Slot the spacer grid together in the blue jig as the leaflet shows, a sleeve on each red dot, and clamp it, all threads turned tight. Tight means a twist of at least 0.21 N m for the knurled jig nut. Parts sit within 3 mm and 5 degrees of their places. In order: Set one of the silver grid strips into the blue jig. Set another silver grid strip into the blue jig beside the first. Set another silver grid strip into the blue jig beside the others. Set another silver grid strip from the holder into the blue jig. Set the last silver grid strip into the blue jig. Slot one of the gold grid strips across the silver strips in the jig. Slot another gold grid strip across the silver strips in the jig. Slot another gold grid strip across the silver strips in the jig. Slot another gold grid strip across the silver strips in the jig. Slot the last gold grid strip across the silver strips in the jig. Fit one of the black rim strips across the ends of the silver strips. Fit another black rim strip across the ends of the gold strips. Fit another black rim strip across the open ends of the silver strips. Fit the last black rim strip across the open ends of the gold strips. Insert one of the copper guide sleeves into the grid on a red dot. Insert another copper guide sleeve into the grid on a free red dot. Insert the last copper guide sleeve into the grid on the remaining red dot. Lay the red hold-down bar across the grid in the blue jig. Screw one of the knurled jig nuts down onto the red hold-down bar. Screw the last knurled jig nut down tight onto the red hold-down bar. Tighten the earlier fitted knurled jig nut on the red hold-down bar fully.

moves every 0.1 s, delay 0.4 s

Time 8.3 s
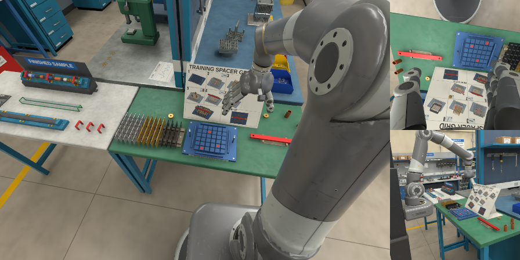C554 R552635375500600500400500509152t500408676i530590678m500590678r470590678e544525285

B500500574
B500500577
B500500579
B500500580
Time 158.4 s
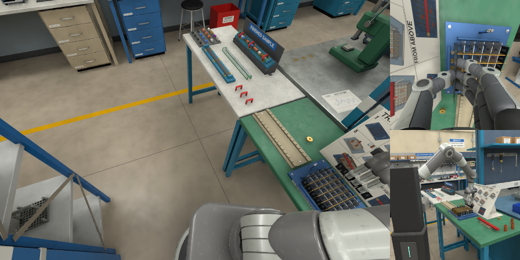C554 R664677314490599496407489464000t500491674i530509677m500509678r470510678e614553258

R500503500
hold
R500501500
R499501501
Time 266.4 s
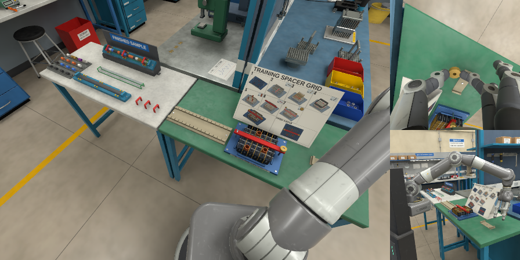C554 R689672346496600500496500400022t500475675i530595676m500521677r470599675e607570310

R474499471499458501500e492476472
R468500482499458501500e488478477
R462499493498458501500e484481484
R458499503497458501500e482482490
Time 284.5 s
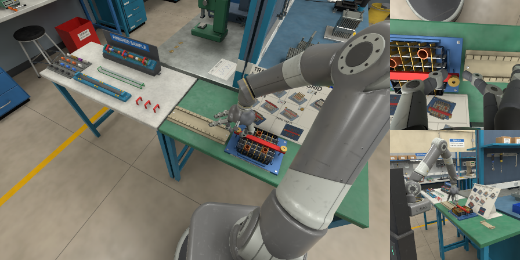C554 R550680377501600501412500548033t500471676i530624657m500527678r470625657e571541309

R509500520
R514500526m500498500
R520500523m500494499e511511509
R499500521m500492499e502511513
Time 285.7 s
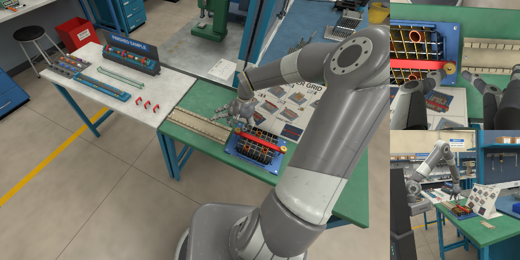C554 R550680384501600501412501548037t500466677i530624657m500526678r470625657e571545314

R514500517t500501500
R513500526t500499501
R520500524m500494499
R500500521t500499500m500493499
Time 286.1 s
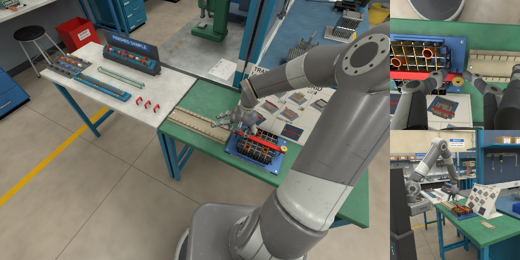C554 R554680376501600501412500548033t500471676i530624657m500528678r470625657e571541309

R473500520m500492499
R471501503m500499500
R485500482
R486500473
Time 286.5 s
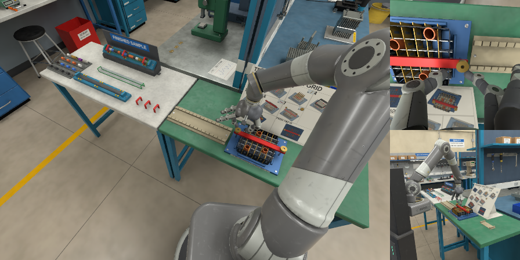C554 R559680385500600500412500548035t500471676i530624657m500530678r470625657e575545312

R480501475t500504499e495492492
R499501479t500506499m500501500
R526501480t500506499
R528500496t500503500
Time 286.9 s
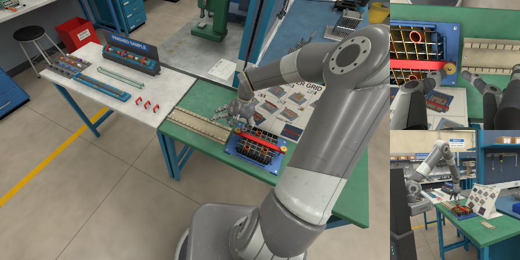C554 R550680384501600501412501548036t500467676i530624657m500526678r470625657e570545314

R514500517t500501500
R513500526t500499500
R521501523
R509501516m500493499
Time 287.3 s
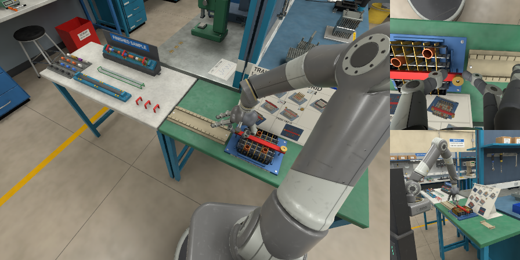C554 R554680376501600501412500548033t500471676i530624657m500527678r470625657e572541309

R490500513m500492499
R485500509m500498500
hold
hold
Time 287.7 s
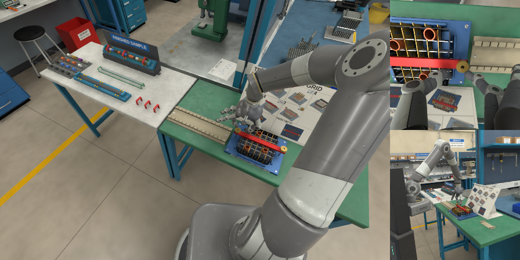C554 R559680384500600500412500548036t500471676i530624657m500530678r470625657e575545311

Rm500501500
Rt500499500m500503500
R499497500
R500494500500501500500
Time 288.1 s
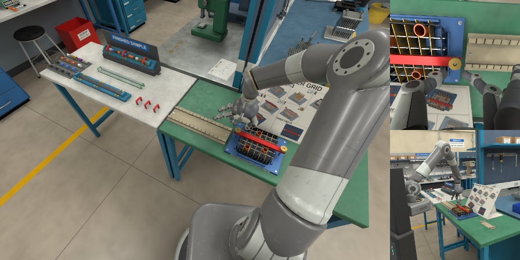C554 R556680387501600500412500548032t500470676i530624657m500526678r470625657e574546315

R500492499500507500500t500499500
R499492497501515501500
R497495495501526502500
R497498493502536502500
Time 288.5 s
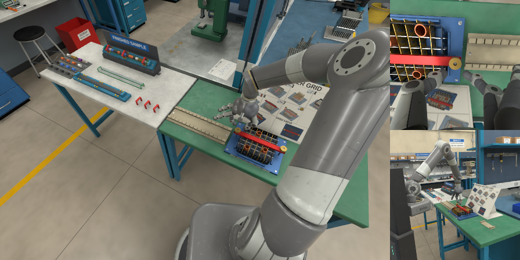C554 R555679387501600501412500548035t500470676i530624657m500529678r470625657e574546314

R497499493503541502500
R496500493503541502500e489491492
R497501493503537502500e489492494
R497503494502532501500e486493497
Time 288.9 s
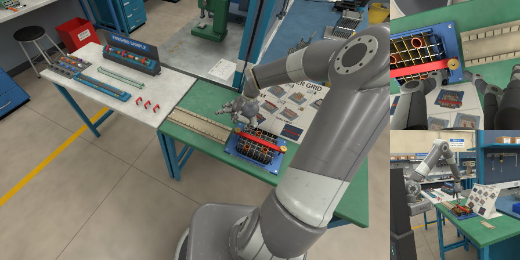C554 R555676386499600502431498573037t500469676i530624657m500529678r470625657e572543312

R498510496501522500500
R499515498501511500500
R500512499501504500500
R500504500
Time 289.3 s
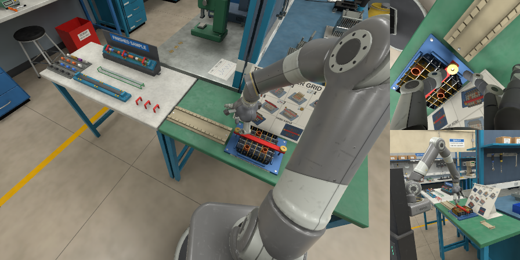C554 R553677383499600507485493599037t500469676i530624657m500529678r470625657e566539308

R500500500500500500500
R500500500
hold
hold
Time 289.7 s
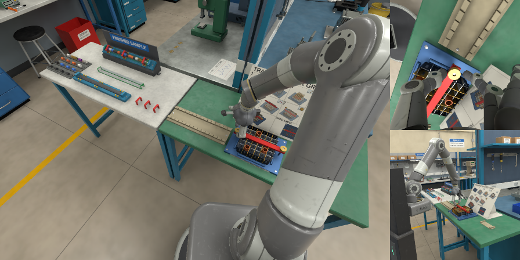C554 R553682382500600508501492600037t500469676i530624657m500529678r470625657e563539310

hold
R501500500t500508500m500492500
Rt500503499m500495499
Rt500512496i500495504m500482494r500495504
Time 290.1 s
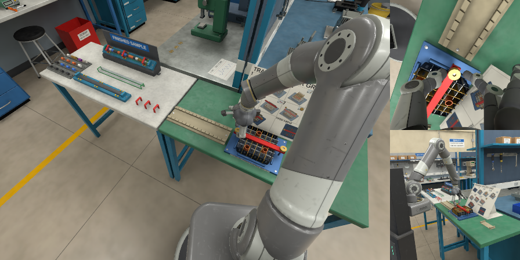C554 R553682382500600508501492600037t500469676i530624657m500529678r470625657e563540311

R500500500500503500500t500500501i500500499m500495500r500501500
R500500501500518500500t500501500i500501499m500500501r500501499
R499500500500533500500t500511497i500499501m500485495r500498502
R498500500500540500500t500522491i500495504m500469485r500493506
R499500501500543500500t500527488i500492506m500462479
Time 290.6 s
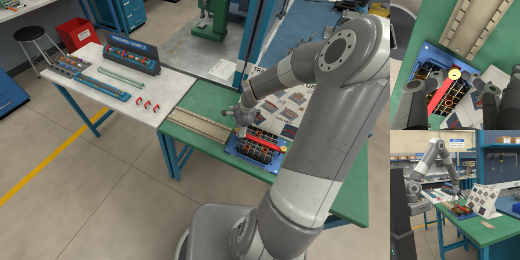C554 R553682382500600508501492600025t500474675i530624658m500522677r470624658e563540311

R499499501501544500500i500492506m500463480r500492506
R499499501501544499500t500527488i500492506m500462480r500492506
R499499502500544499500t500527489i500492505r500492506
R500499502500544500500i500492505r500492505e486503505
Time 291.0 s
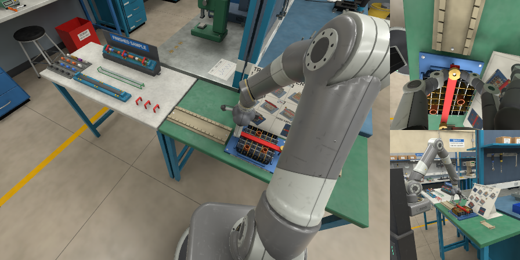C554 R553682382504600507542492590022t500475675i530622659m500521677r470621660e557539312

R500498502500543500500i500492505r500492505
R500498502500543499500i500493504r500492505
R500499503501542499500i500493504r500492505
R500499503501540499500i500493504
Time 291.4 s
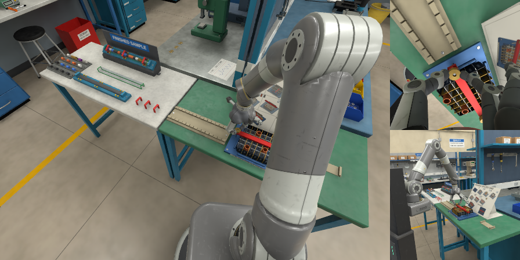C554 R553682382508600503590492543021t500476675i530612666m500520677r470612667e548539314

R501499503500539500500
R501499503500537500500i500494503m500460479r500499500
R502499503501534499500e495503504
R504499505501530499500
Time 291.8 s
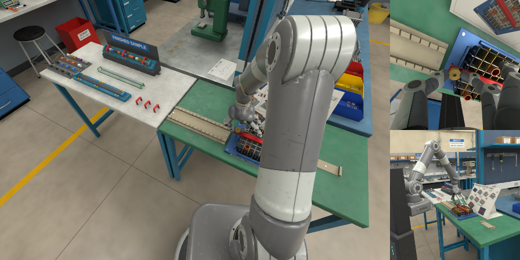C554 R553682382508600498598491480022t500476675i530603672m500521677r470602673e542540316

R506498506501521499500t500525489i500498501r500498501
R506498506501512499500
R505499504
hold
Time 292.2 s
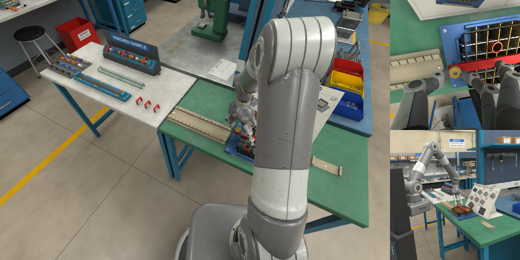C554 R552682381506600493573491432020t500477675i530596675m500520677r470599675e539542318

R505499503500501500500
hold
hold
R505499503501510499500
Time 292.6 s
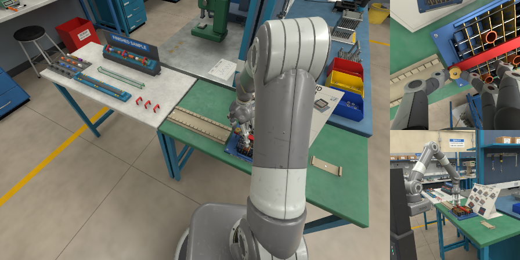C554 R552682382505600492557491418021t500477675i530595676m500521677r470597676e537542319

R505499503501520499500
R504499503500522500500
R504499502500521500500
R504499502500515499500
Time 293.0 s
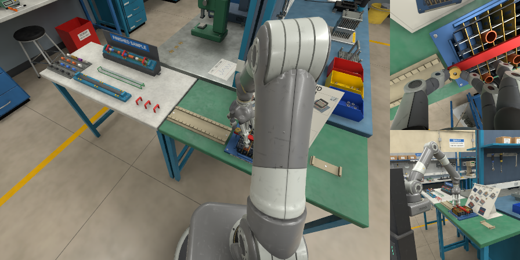C554 R552682382504600492556491418021t500477675i530594676m500521677r470597676e538543319

R505499502500508499500
R506499502500504500500
R507499502
hold
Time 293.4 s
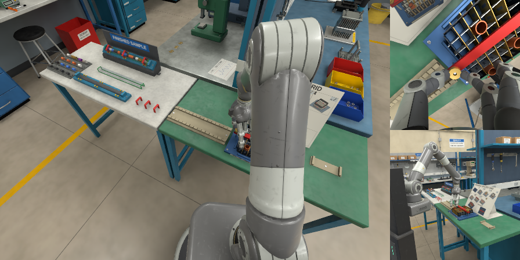C554 R552682382502600491529491405021t500477675i530594676m500521678r470597676e536543320

hold
R501500500500500500500
hold
hold
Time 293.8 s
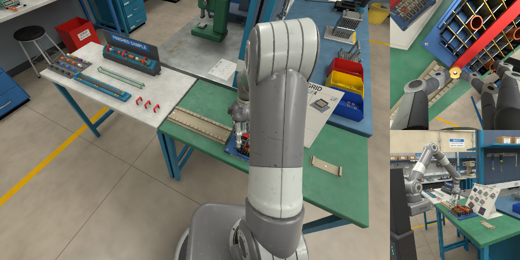C554 R552682382501600491522491403019t500478675i530594676m500520678r470597676e535544320

hold
R500500500
hold
hold
hold
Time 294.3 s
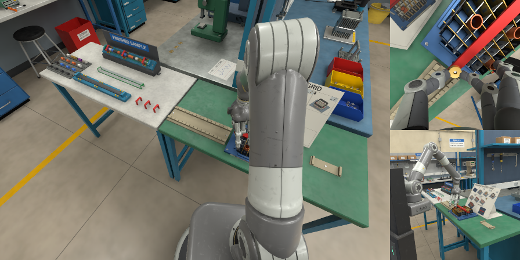C554 R551682382501600491522491403019t500478675i530594676m500520677r470597676e535544320

Rt500517493m500471486r500499500
Rt500505498m500491497r500499500
Rt500499500m500501500r500501500
Rt500498500m500502500r500501500
Rt500497500m500503500
Rt500496500i500502499m500504500r500501499
Rt500493501i500515492m500506500r500514492
Rt500495501i500520489r500517490
Ri500517490r500516490
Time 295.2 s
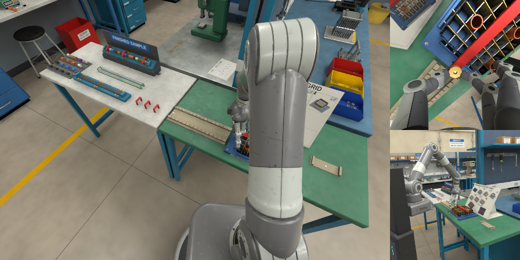C554 R551682382501600491522491403024t500475675i530594676m500523678r470597676e534543320

Ri500514490r500513490
R501497500i500512491r500511491
R505485501501499499500r500509493
R509476501501494499500i500505496
R512481497500480500500i500502498
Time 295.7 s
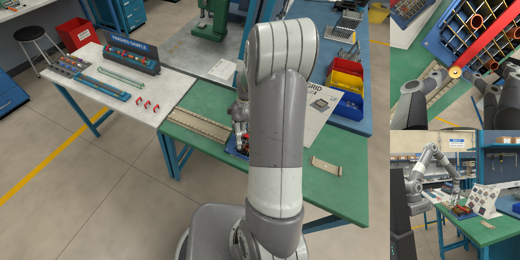C554 R551682382501600491522490403035t500470676i530612667m500528678r470612667e534544320

R515491493500467500500t500499500r500501499
R516497491500461500500
R515499490499459500500
R515500491499458500500
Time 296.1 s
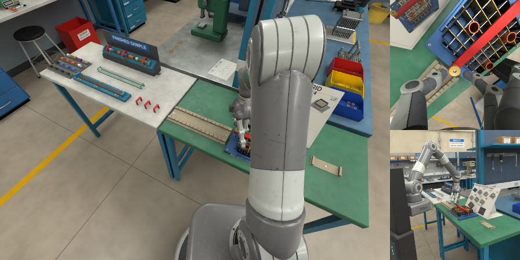C554 R553676382503600492526491404036t500470676i530624658m500529678r470624658e535541316

R516500492500458500500
R516500490500458500500
R516499490500459500500
R516499491500459500500
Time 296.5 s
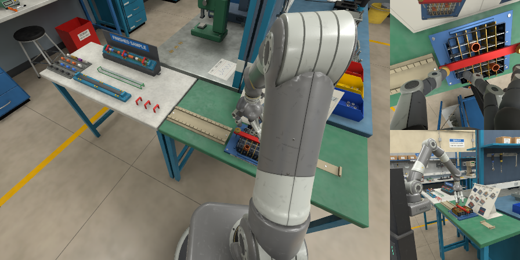C554 R560674378507600494574491433036t500469676i530625657m500529678r470625657e540537312

R516500491500458500500
R516500490500459500500
R516500490500459500500e521497488
R516500491499459500500e523497488
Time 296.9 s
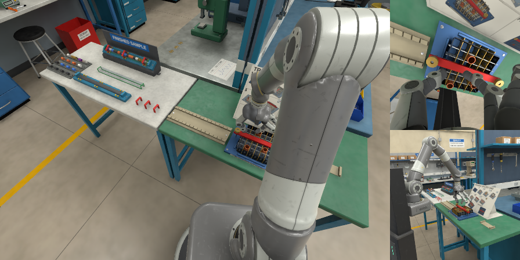C554 R567674375509600499599491492036t500469676i530625657m500529678r470625657e547534307

R517500491499459501500e522498488
R517500491500458501500
R516500491500458500500
R516500491500459500500
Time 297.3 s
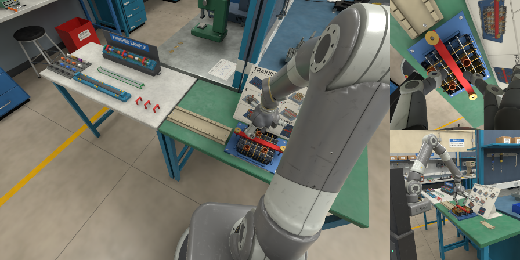C554 R574674370508600505584491554037t500469676i530625657m500529678r470625657e555532301

R517500491500459500500
R517500491500458500500
R516500491499458501500
R517500491499458501500
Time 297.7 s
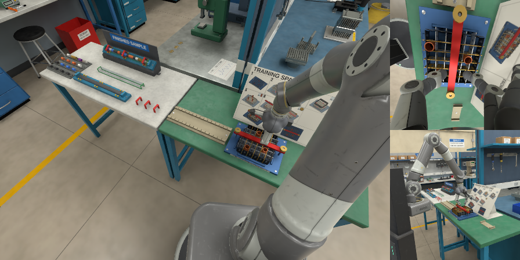C554 R581674367503600508534491594037t500469676i530625657m500529678r470625657e564532296

R517500492500458500500
R516500492500459500500
R516500492500459500500e524508489
R517500492500458500500
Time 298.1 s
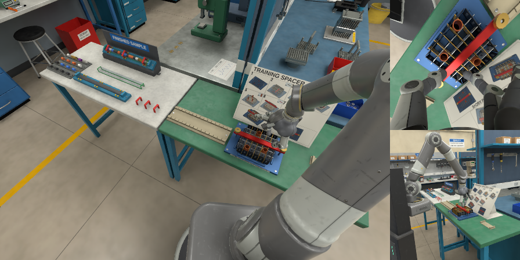C554 R588674363497600508471492595037t500469676i530625657m500529678r470625657e574533292

R517501491500459500500
R514506492500463500500
R511511494500470500500
R507517497500483500500
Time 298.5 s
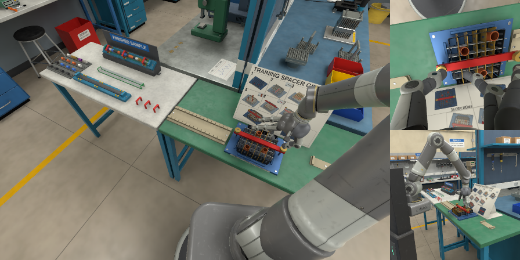C554 R596674359493600505419491558037t500469676i530625657m500529678r470625657e584536287

R503518499499494500500
R500512500
hold
hold
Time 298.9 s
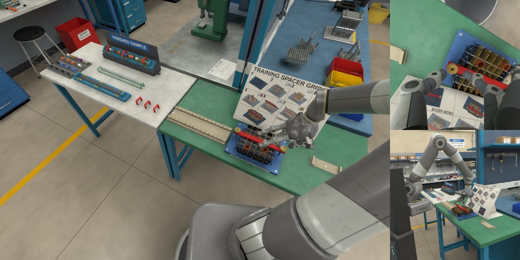C554 R602676355491600501401491505037t500469676i530625657m500529678r470625657e593540284

hold
hold
Rt500505500m500496500
R500500500501500500500t500504500m500497500
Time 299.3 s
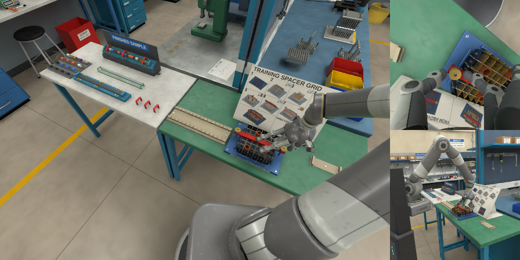C554 R603681355491600499400491500037t500469676i530625657m500529678r470625657e596543286

Rt500507498i500497503m500489497r500497502
R500500499500503500500t500502500i500500501m500498500r500499500
R500500500500515500500t500504501m500501501r500501499
R500499500500528500500t500503500m500494499r500501499
R500499499500534500500t500515495i500497503m500477491r500497503
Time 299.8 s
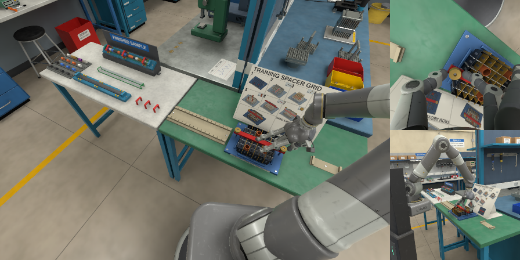C554 R603681355491600500400491500032t500472676i530625657m500527678r470625657e596543286

R500500499500536500500t500524489i500494505m500462482r500493506
R500500500500536500500t500526488i500490508m500461480r500492506
R500499500500535500500t500523490m500464483r500492506
R500499500500534500500t500518493i500492506m500471488r500492506
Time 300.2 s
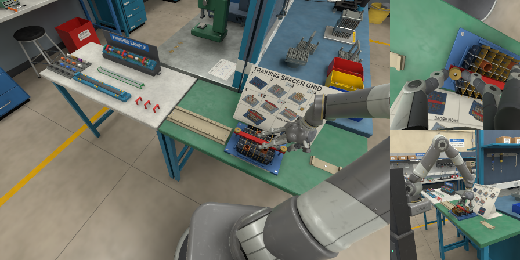C554 R603681355491600502403491523026t500475676i530624658m500524678r470624657e594541287

R500499500500533500500t500513496i500492505m500479493r500492505
R500499500500530500500t500514495i500492505m500478491r500492505
R500499500500526499500t500517494i500492505m500473489r500492505
R500499500500518499500t500520492i500492505m500469486r500492505
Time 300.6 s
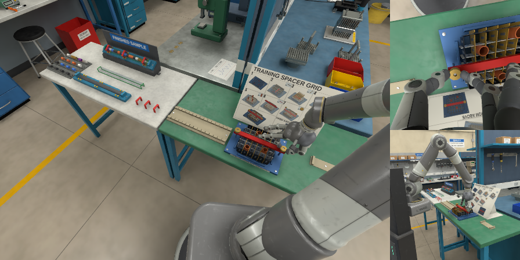C554 R603681355494600506429491570021t500477675i530615665m500522677r470616663e588538288

R500499500500510500500t500522491i500493504m500466484r500492504
Rt500525489i500496502m500462481r500492504
Rt500526488m500461479r500493504
R501499500500501500500i500498501
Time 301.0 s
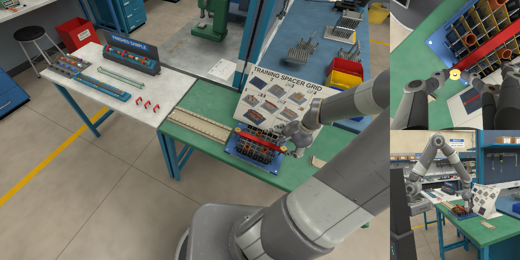C554 R603681355497600508468491594022t500476675i530606671m500522677r470607670e582536291

Ri500498501
hold
hold
R500499500500511500500
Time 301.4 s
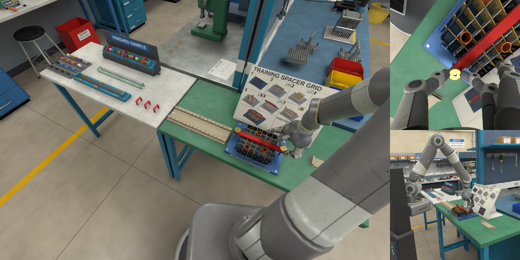C554 R603681355498600508475491597021t500476675i530600674m500521677r470598675e581536291

R500499500500521500500
R500499500500523500500
R500499500500522500500
R500499500500516500500
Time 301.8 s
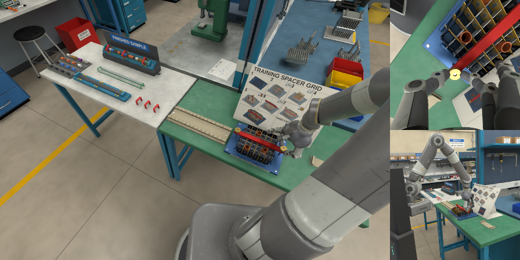C554 R603681355498600508478491597021t500477675i530598675m500521677r470595676e581536291

R500499500500509500500
hold
hold
hold
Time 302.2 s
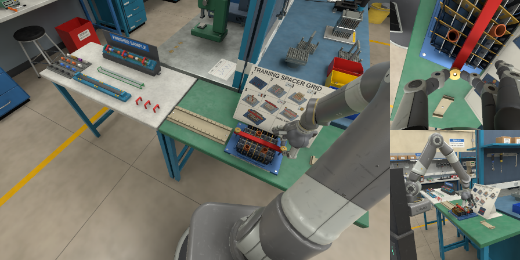C554 R603681355501600508509491599022t500477675i530598675m500521677r470595676e577535293

R501499500500511500500
R500499500500520500500
R500499500500522500500
R501499500501520500500
R501499500501514500500
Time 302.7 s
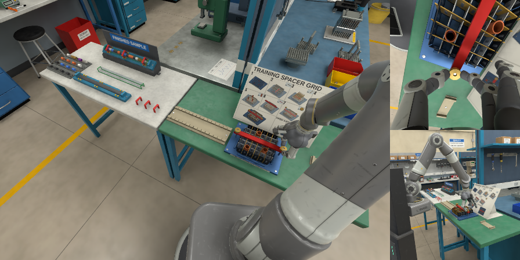C554 R603681355501600508513492599022t500477675i530598675m500521677r470595676e576535294

R500499500500509500500
hold
hold
hold
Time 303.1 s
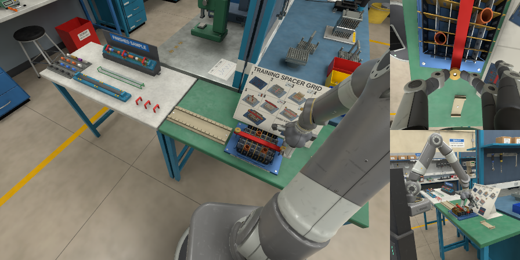C554 R603681355503600508540491591022t500476675i530598675m500522677r470595676e573534296

hold
hold
R501499500
R501498500
hold
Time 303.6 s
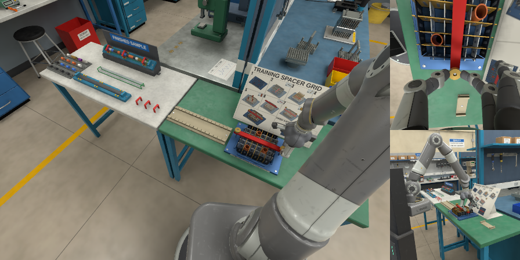C554 R603681355504600508545491589022t500476675i530598675m500522677r470595676e572534296

hold
Rt500514495m500479492
Rt500501500m500499500
Rt500499500m500501500
Rt500498500m500502500
Rt500497499m500503499
Rt500497499m500503499
Rm500503500
Ri500502499r500502499
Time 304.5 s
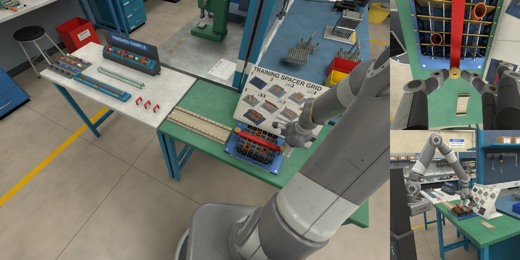C554 R603681355504600508547491588026t500474676i530598675m500524678r470595676e572534296

R499494500t500499501i500514492m500502501r500515492
R499482500t500499501i500520487r500519489
R494470500t500499501i500519487r500518489
R484463502499500500500t500499500i500512491m500501500r500515489
